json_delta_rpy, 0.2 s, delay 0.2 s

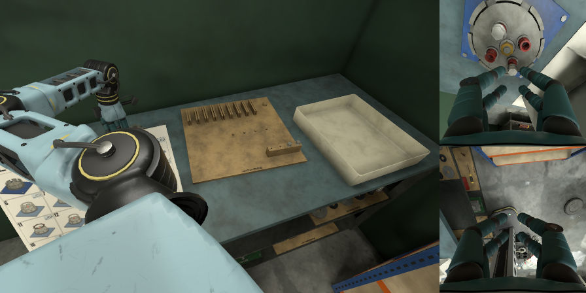R 434 -259 274, 0 0 -100, -30 -96 0, 15, tips 19 -16 131, 19 15 131, -19 16 131, -19 -16 131. L 52 684 121, -17 -7 -98, 22 -97 3, 21, tips 18 18 131, 19 -19 131, -19 -18 131, -19 18 131. Base. Head 58 49. Camera 92 68 638, 34 56 -75, 85 -52 0

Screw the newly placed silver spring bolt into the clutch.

{"left": {"position": {"x": 6.8, "y": -3.2, "z": -0.1}, "rotation": {"roll": 0.1, "pitch": 0.1, "yaw": 25.4}}}
